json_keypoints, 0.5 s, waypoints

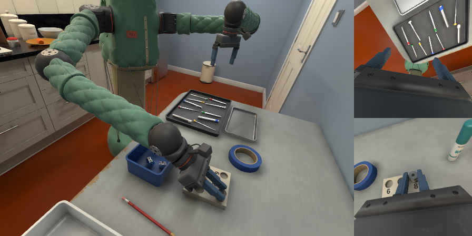R 1148 -97 47, 64 54 -55, 65 -76 0, 23. L 691 244 237, 0 0 -100, 0 -100 0, 110. Camera 1315 -370 463, -70 44 -56, 47 88 10
{"right": {"points": [1071.3, -161.9, 112.6, 1134.1, -80.4, 47.1, 1162.0, -113.2, 47.1]}, "left": {"points": [690.9, 243.6, 356.8, 690.7, 178.7, 236.7, 690.7, 308.7, 236.8]}}

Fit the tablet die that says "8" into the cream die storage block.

{"right": {"points": [1070.7, -162.3, 100.2, 1140.9, -89.6, 34.8, 1153.9, -104.9, 34.8]}, "left": {"points": [690.7, 243.3, 356.8, 690.6, 178.5, 236.7, 690.6, 308.5, 236.9]}}
